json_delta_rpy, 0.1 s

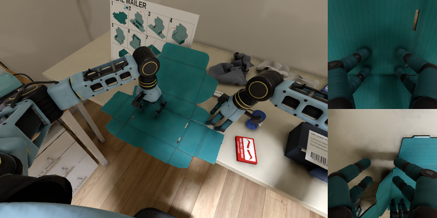R 502 -37 808, 5 34 -94, -99 14 0, 37, tips 18 -27 131, 19 26 131, -19 26 131, -19 -26 131. L 477 211 797, 0 0 -100, 14 99 1, 43, tips 19 30 131, 19 -29 131, -19 -29 131, -19 30 131. Base. Head 20 52. Camera 121 24 1303, 58 21 -79, 34 -94 0

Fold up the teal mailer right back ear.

{"right": {"position": {"x": -5.8, "y": 6.2, "z": 0.0}}, "left": {"position": {"x": 0.2, "y": 0.3, "z": -0.2}, "grip": 0.42}}
